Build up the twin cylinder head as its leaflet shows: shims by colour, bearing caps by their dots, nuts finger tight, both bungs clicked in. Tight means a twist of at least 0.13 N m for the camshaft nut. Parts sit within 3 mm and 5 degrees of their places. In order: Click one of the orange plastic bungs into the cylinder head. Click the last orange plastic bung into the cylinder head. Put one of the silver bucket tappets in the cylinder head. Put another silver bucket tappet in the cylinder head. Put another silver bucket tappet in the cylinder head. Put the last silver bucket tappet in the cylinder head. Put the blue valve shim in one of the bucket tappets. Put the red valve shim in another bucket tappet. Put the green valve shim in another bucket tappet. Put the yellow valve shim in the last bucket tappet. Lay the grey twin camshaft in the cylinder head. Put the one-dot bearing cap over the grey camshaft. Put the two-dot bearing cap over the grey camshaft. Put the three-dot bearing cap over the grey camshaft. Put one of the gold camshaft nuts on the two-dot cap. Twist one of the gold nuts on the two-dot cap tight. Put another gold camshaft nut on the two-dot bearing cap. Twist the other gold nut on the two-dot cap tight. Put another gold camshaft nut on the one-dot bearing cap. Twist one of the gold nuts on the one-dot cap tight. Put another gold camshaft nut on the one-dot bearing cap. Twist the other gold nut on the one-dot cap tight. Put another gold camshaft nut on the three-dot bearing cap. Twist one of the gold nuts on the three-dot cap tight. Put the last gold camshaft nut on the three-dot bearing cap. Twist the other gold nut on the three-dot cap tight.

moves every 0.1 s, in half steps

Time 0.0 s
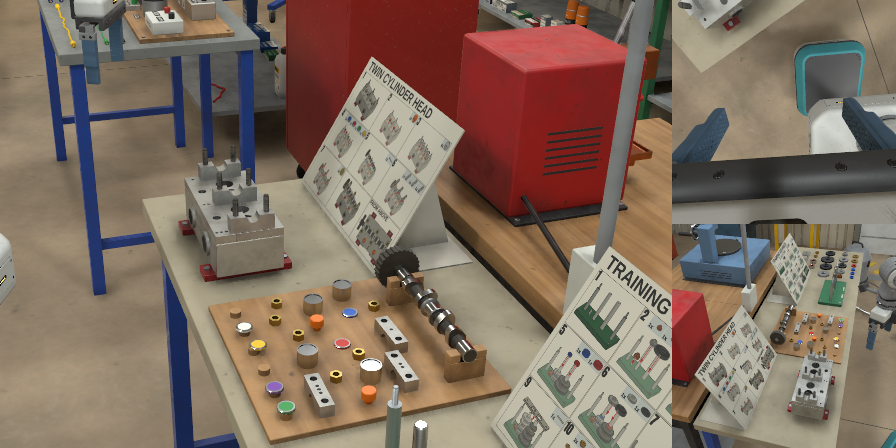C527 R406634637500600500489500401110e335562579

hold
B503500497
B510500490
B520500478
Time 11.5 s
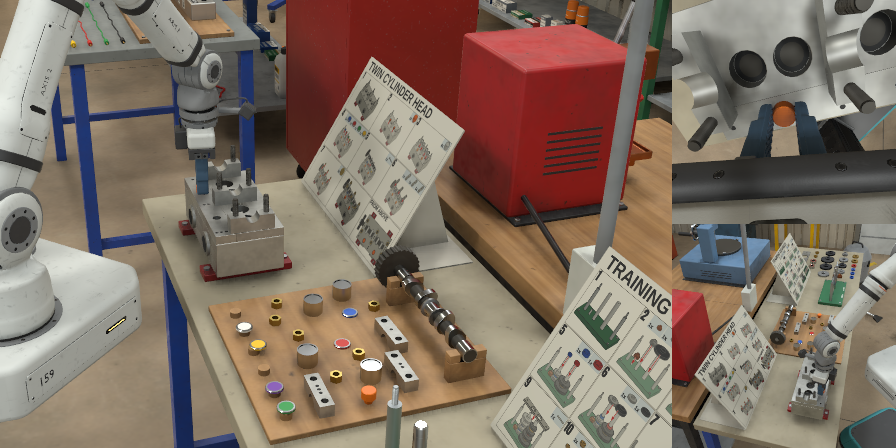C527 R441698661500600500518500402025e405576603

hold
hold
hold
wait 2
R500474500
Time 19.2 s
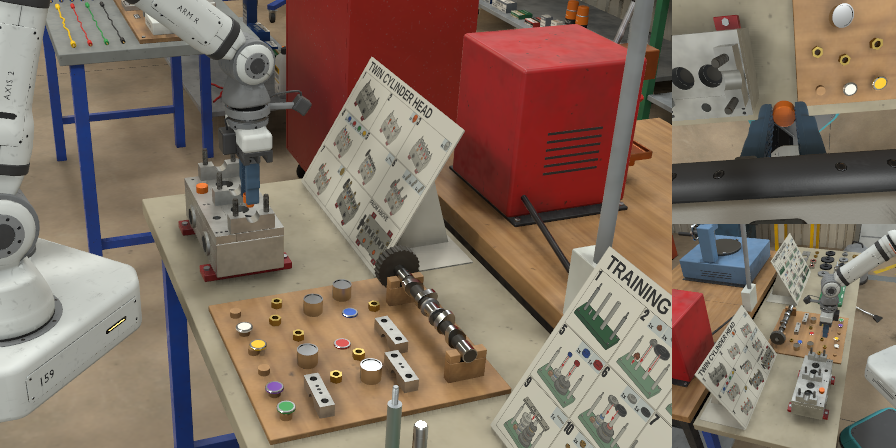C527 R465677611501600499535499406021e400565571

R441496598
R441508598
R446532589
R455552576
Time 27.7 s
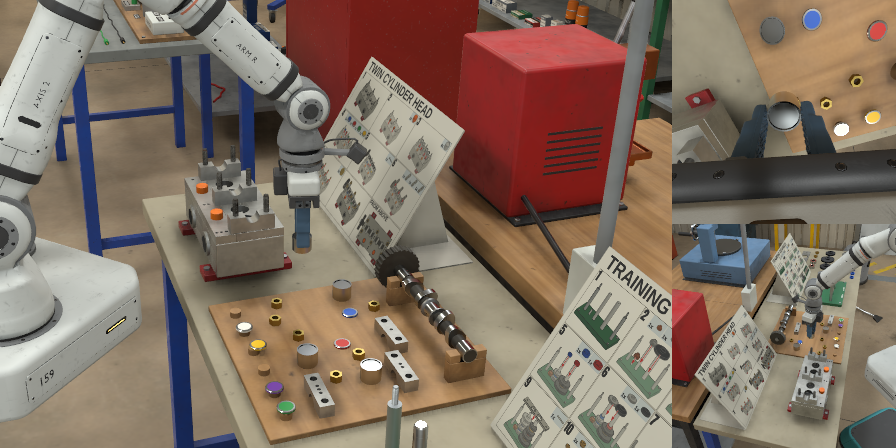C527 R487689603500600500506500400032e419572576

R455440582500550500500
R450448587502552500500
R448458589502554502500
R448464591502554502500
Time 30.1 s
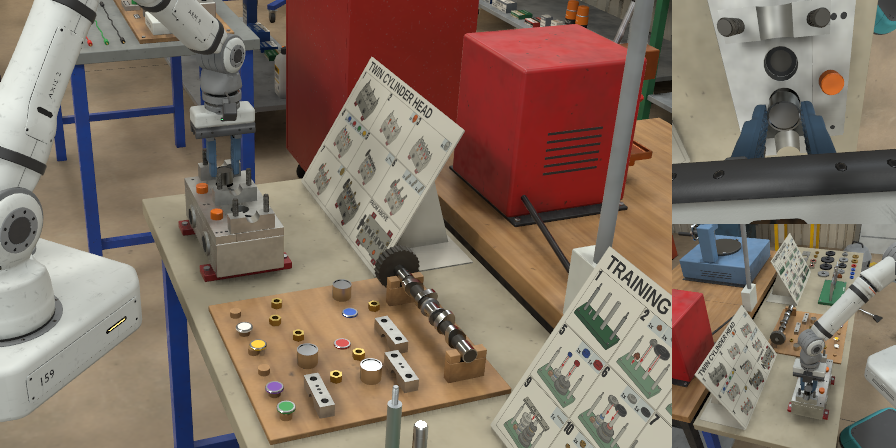C527 R450694670500600499406500466032e409580608

R500522498
R500522500
hold
hold
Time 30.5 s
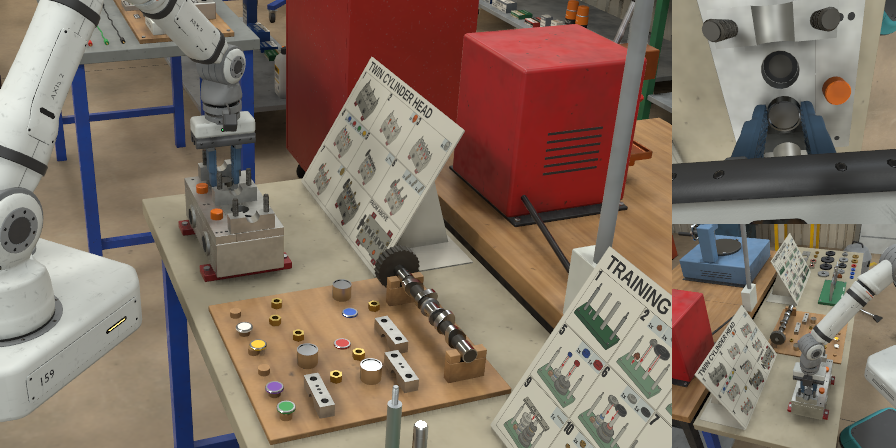C527 R450699670500600499406500466032e410582609

R500500500
hold
R500500500500500500510
R500500500500500500509
hold
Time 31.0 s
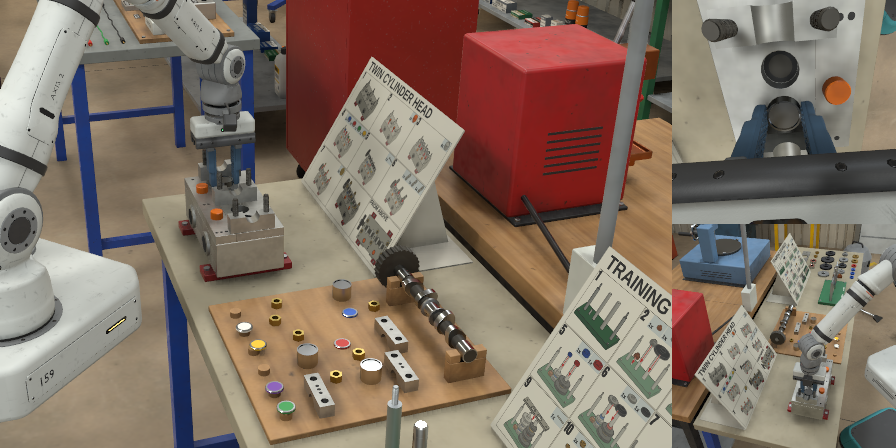C527 R450699670500600500406500466036e410582609

hold
hold
hold
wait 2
R500478500
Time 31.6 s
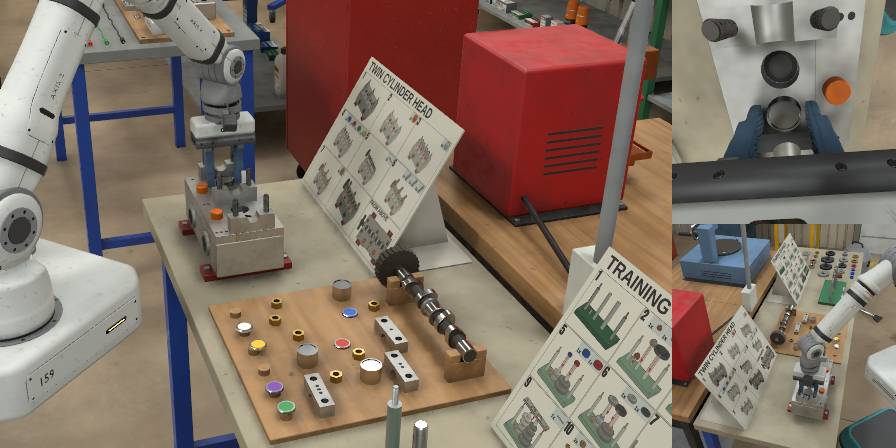C527 R450698670500600500406500466041e410582609

R500454500
R500438500
R502436496
R516434482
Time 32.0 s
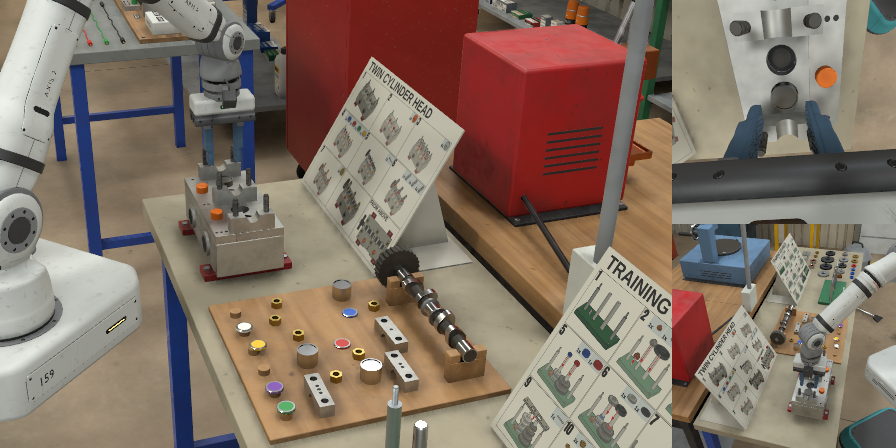C527 R450686669500600500406500465041e408578605

R532436462500500500504
R549450442
R562470426
R569486419
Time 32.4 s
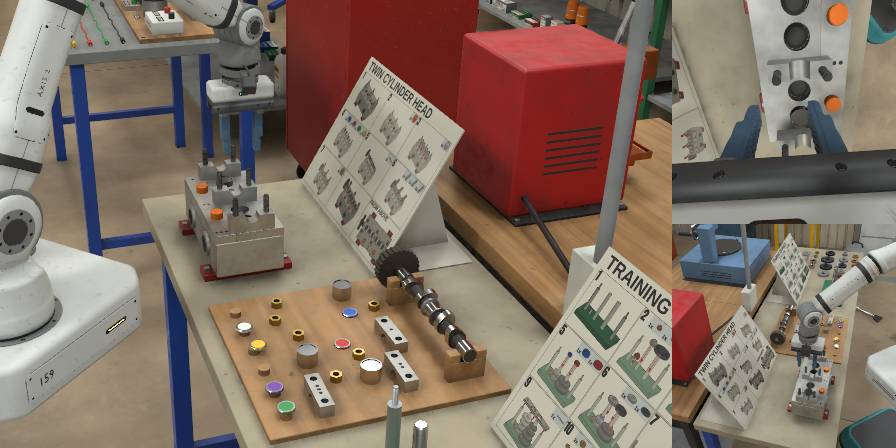C527 R461677656500600500406500466045e408574596

R571494417
R569502419
R569508419
R569514419
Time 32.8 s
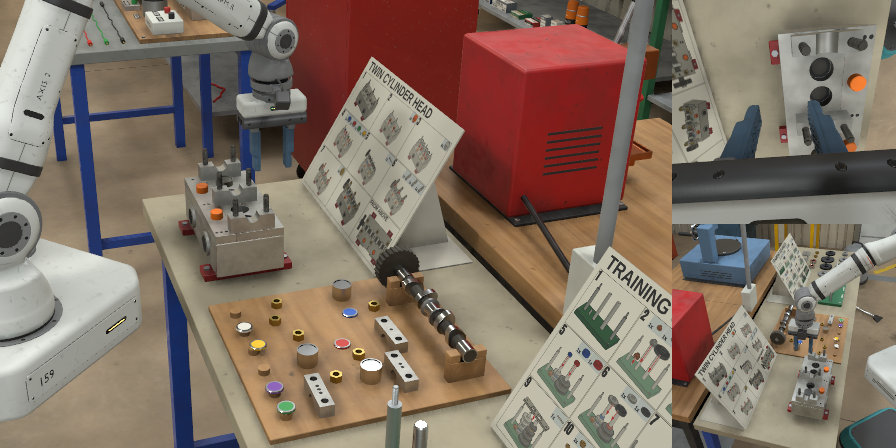C527 R475678639500600500406500466045e412573589

R569518417
R567524420
R565532422
R565540424
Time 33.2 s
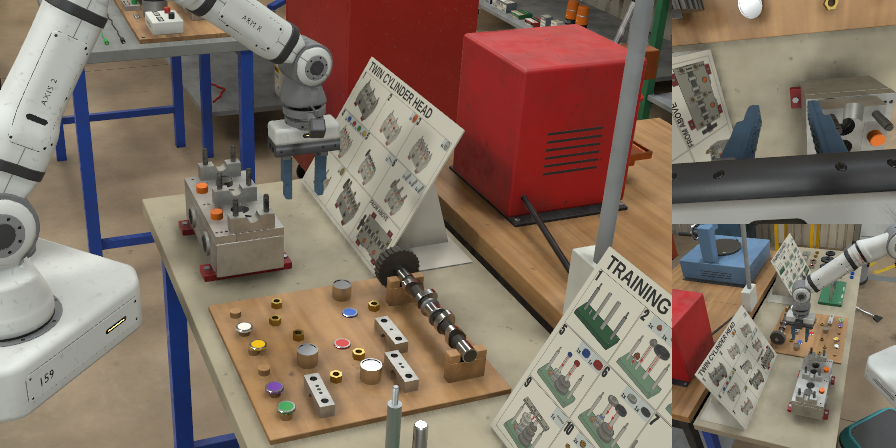C527 R489683623500600500406500465045e420575584

R564546426
R558556431
R551568438
R542580451
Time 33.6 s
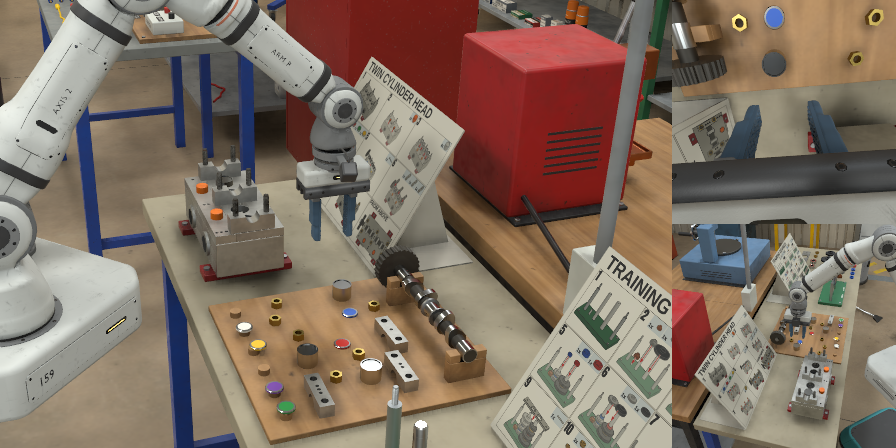C527 R501696608500600500406500465045e431580582

R532584462
R519572478
R509554489
R502530498
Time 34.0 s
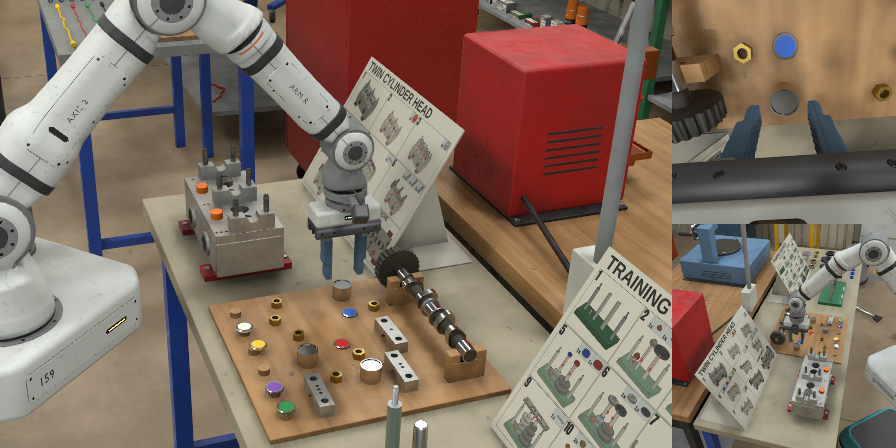C527 R505710604500600500406500465045e441587582

hold
hold
hold
hold
R500512500
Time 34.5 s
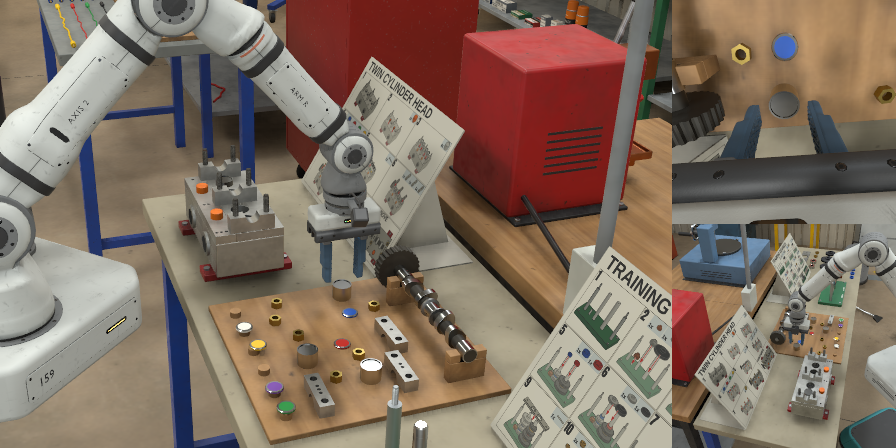C527 R505710604500600500406500465045e441588582

R500526498
R500528498
R500520500
R500510500
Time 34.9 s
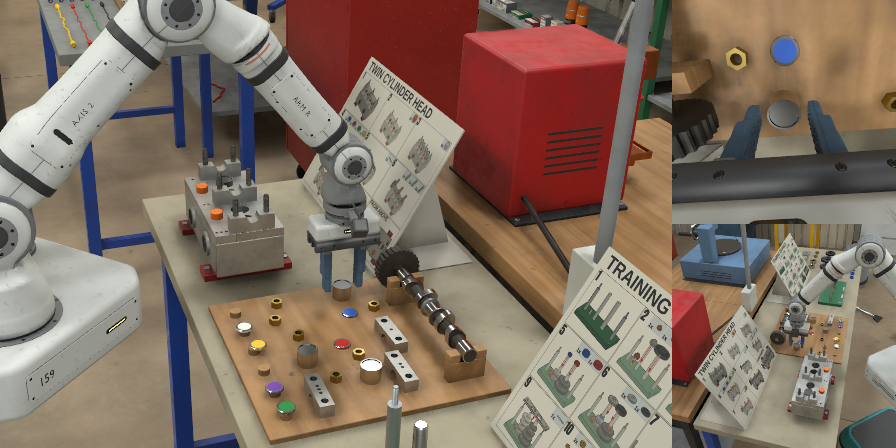C527 R505715604500600500406500465045e444590583

hold
hold
R500498500500500500460
R500498500500500500460
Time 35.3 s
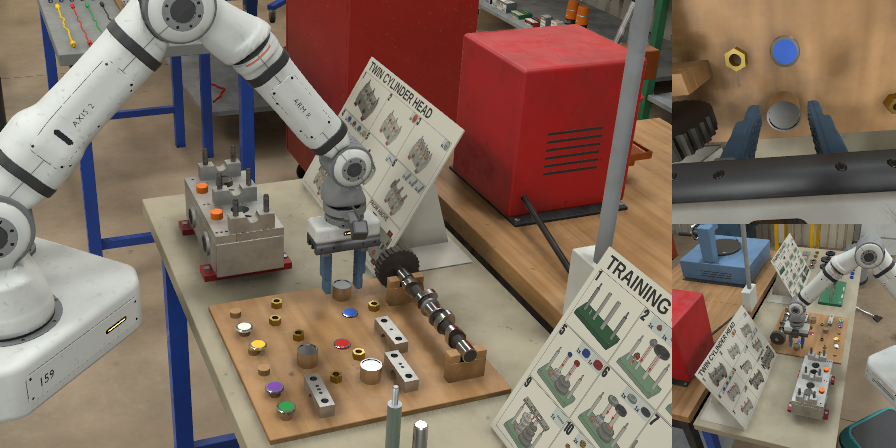C527 R505716604500600500406500465043e444590583

R500500500500500500460
R498500500500500500462
hold
R500500500
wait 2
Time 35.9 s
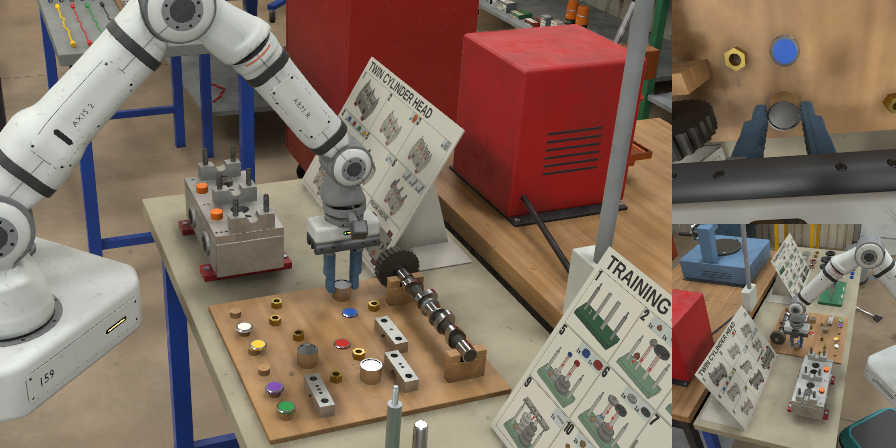C527 R505716604500600500406500465032e444590583

hold
hold
R500478500
R498452500
R495428507
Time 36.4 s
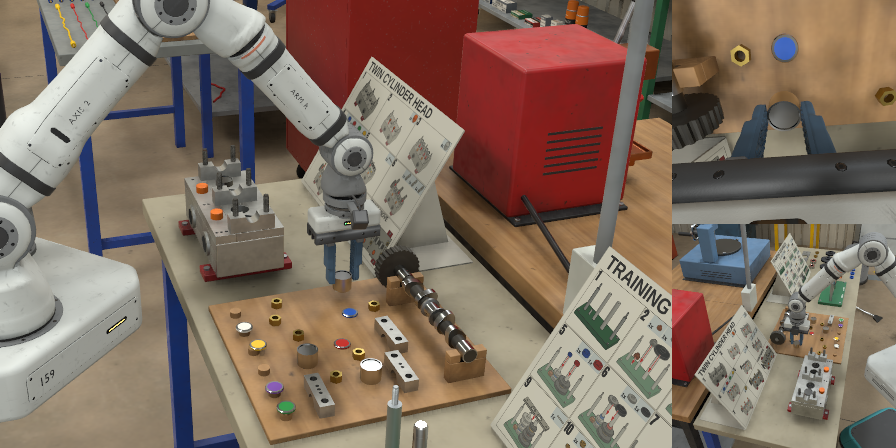C527 R504709604500600500406500465032e442588582

R488418514
R477410527
R464410538
R452416552
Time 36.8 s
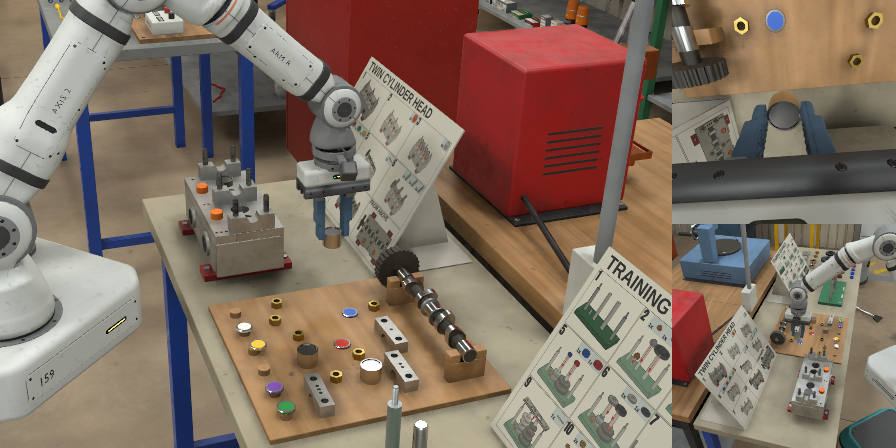C527 R499691611500600500406500466032e431580581

R445428561
R439440566
R434450570
R430460575
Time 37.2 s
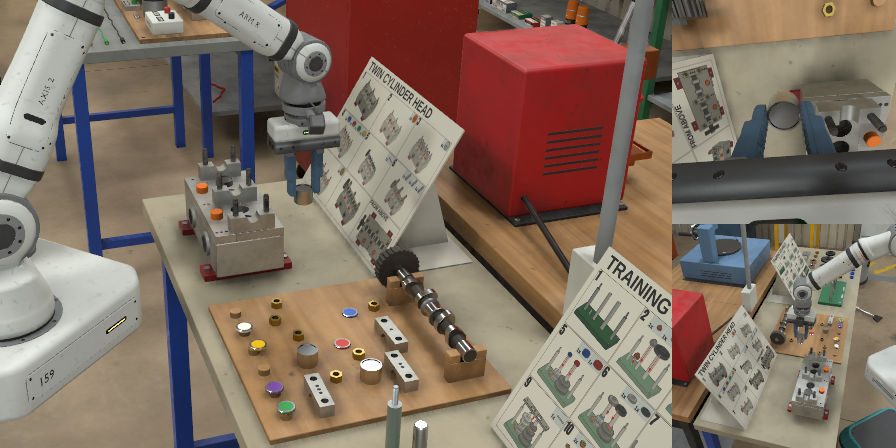C527 R486679625500600500406500466032e419574583

R429468577
R427476579
R427484579
R427492581
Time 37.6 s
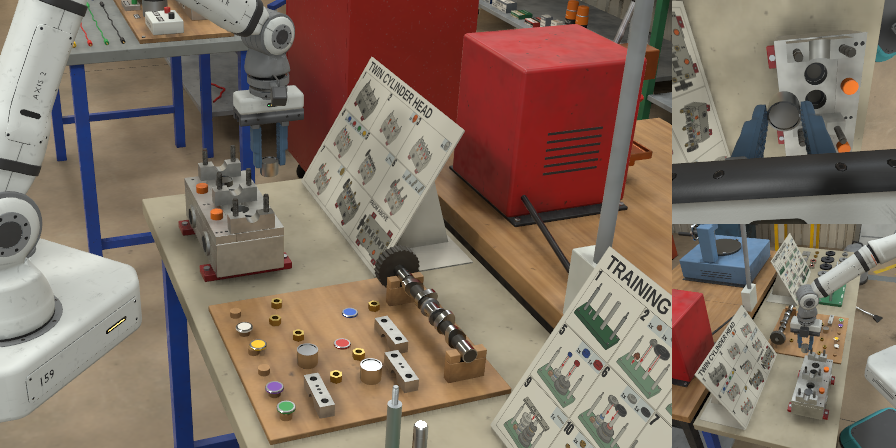C527 R471675641500600499406500466032e411572587

R427498581
R425506579
R428518575
R448540556
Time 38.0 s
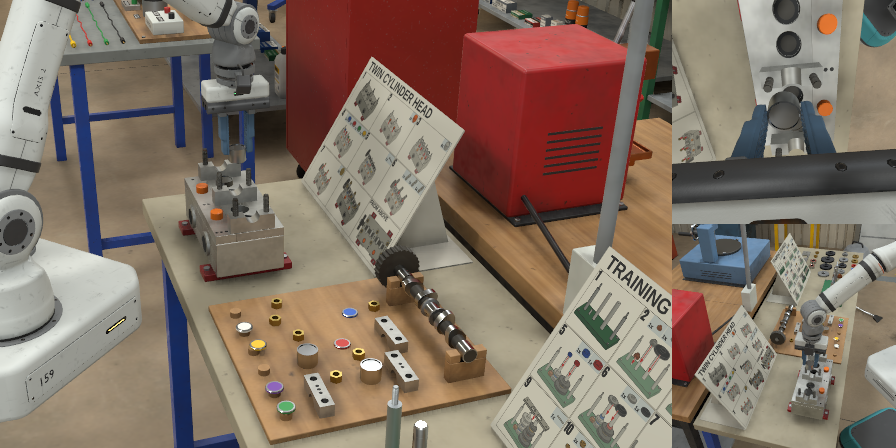C527 R456677657501600499406500465032e406572593

R470558534
R488560514
R496550502
R500528500
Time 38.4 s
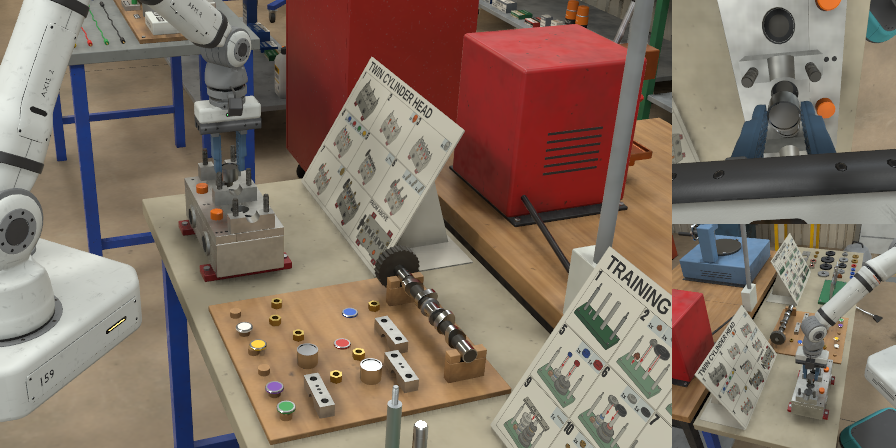C527 R453689660500600500406500465032e408576600

hold
R500500500
hold
R500502498
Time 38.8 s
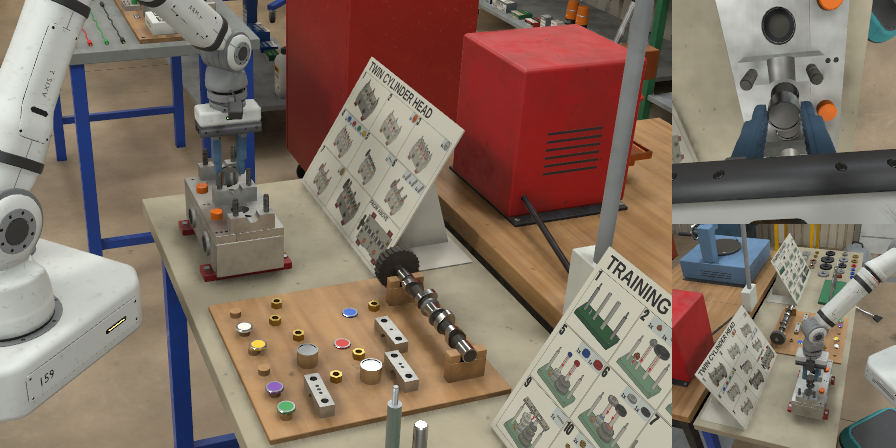C527 R453689661500600500406500465032e408576600

R500514498
R498528498
R500532500
R500528500
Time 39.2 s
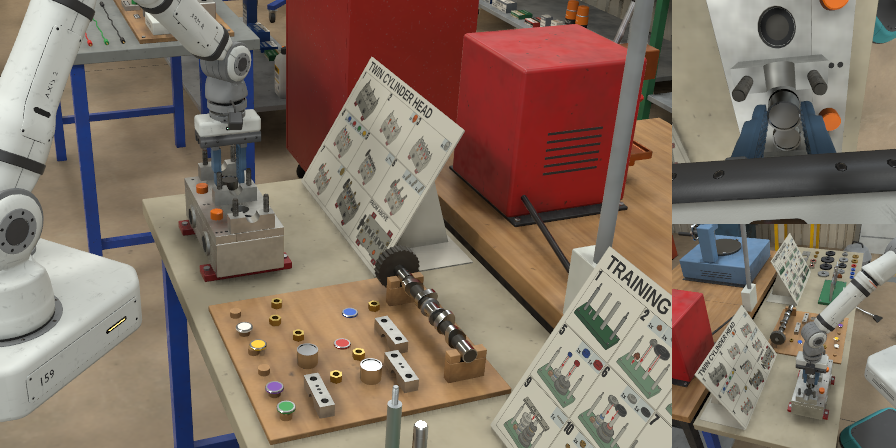C527 R453695660500600500406500465032e410578602

R500524500
R500522500
R500514500
hold
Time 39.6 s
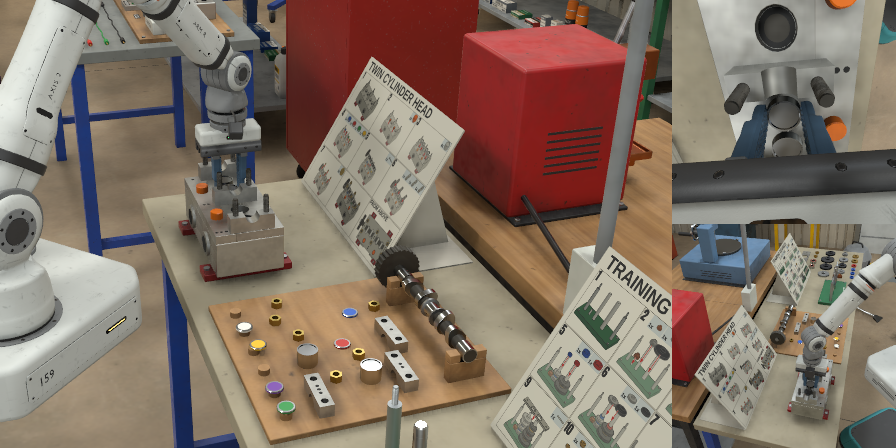C527 R453698660500600500406500465032e411579604

hold
R500500500500500500510
R500500500500500500509
hold
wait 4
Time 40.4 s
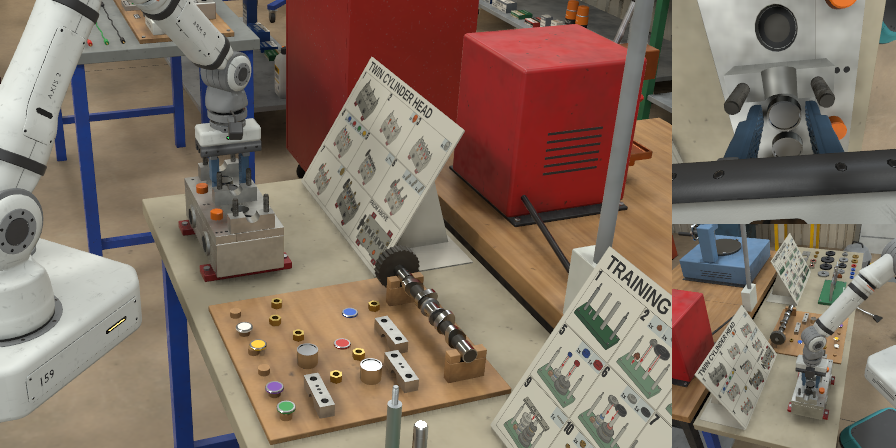C527 R453698660500600500406500465041e411579604

hold
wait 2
R500478498
R500454500
R500436500
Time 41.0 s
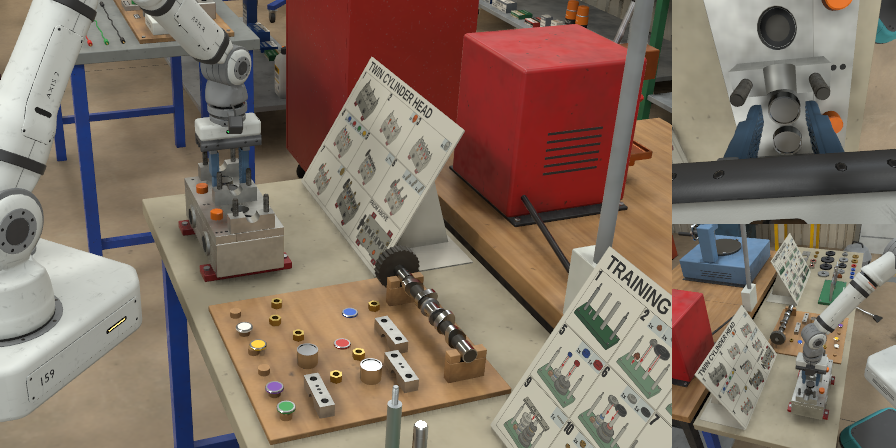C527 R453694660500600500406500465041e410577602

R502432496
R511432473
R521438443500500500504
R530458416
